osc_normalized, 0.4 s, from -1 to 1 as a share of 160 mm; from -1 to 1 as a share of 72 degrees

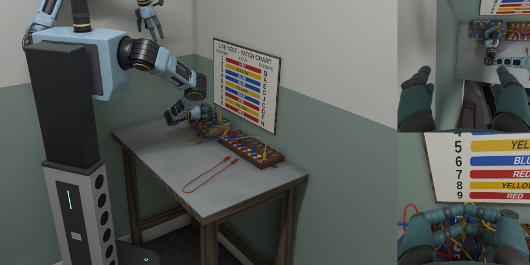R 582 -292 118, 85 -53 -4, -53 -85 0, 0, tips 19 -5 110, 19 5 110, -19 9 109, -19 -9 109. L 445 -62 500, 29 2 -96, -52 -84 -17, 112, tips 19 66 131, 19 -66 131, -19 -66 131, -19 66 131. Base. Camera -1132 -926 853, 84 34 -43, 37 -93 -2

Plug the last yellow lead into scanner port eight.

[-0.006, 0.075, -0.013, 0.000, 0.000, 0.000, 1.00, 0.000, 0.000, 0.000, 0.000, 0.000, 0.000, 0.000, 0.000, 0.000, 0.000, 0.000, 0.000, 0.000, 0.000, 0.000, 0.000, 0.000, 0.000, -1.00, 0.000, 0.000, 0.000, 0.000, 0.000, 0.000, 0.000, 0.000, 0.000, 0.000, 0.000, 0.000, 0.000, 0.000, 0.000]
